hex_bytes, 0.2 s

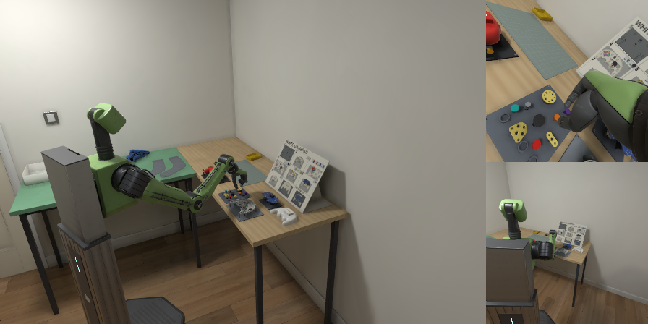R -56 834 1658, 0 100 0, 66 0 75, 11, tips 15 28 124, 15 64 125, 6 44 74, -10 40 66. Base. Camera 892, -2 38 92, 100 4 0

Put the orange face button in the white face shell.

7FB7FF8E981C7F87FFE26800800800800800800800800800800800800800800800
